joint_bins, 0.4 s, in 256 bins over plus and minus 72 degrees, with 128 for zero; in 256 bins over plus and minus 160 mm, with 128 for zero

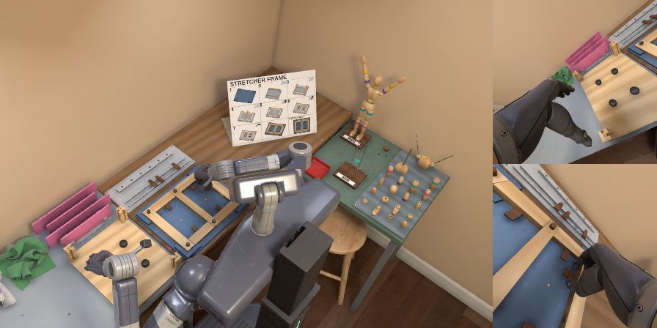R joints 63 75 -98 116 38 -75 57, 465 -233 27, -1 -13 -99, 100 0 -1, 10, tips 17 30 124, 16 65 125, 7 44 65, -11 43 56, -22 42 51. L joints -99 -66 140 129 76 -112 27, 348 321 203, 0 0 -100, -100 0 0, 96, tips 15 12 123, 21 -106 124, 4 -106 125, -13 -107 122, -28 -104 102. Torso joints 500. Base. Camera -335 659 1571, 37 -54 -76, -76 -64 9

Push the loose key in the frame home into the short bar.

116 130 133 129 134 114 133 34 128 127 128 128 129 128 128 128 130 128 126 134 129 127 133 128 128 128 128 128 128 128 255 128 128 128 128 128 128 128 128 128 128 128 128 128 128 128 128 128 128 128
